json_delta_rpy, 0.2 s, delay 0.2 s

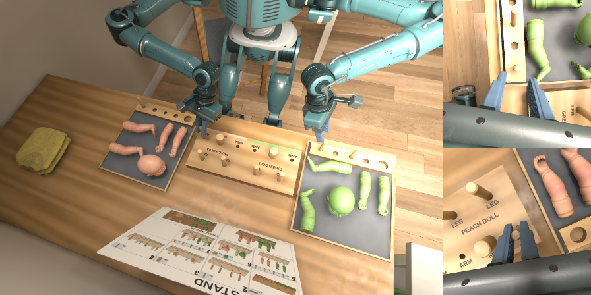R 494 -70 83, 36 -10 -93, -26 -97 1, 11. L 420 310 120, 9 36 -93, 97 -26 0, 32. Base. Camera 832 176 755, -39 -21 -90, -32 95 -8

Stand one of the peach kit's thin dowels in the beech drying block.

{"right": {"position": {"x": 0.3, "y": 0.1, "z": -5.0}, "rotation": {"roll": 0.2, "pitch": 0.2, "yaw": 0.0}, "grip": 0.00}}
